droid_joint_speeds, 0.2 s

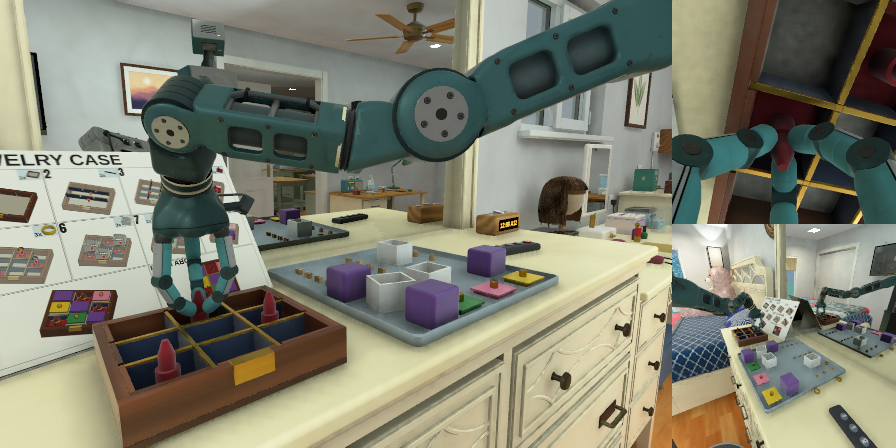R joints -54 60 40 -37 -84 -115, 485 446 61, -1 -2 -100, -97 23 1, 11, tips 0 -14 152, 11 6 152, -13 7 152. Torso joints 742. Base. Camera -12 586 238, 79 -59 -15, -60 -80 -2

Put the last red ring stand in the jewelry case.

[0.00, 0.01, -0.08, 0.00, 0.05, 0.04, 1.00, 0.000, 0.000, 0.000, 0.000, 0.000, 0.000, 0.000, 0.000, 0.000, 0.000, 0.000, 0.000, 0.00]
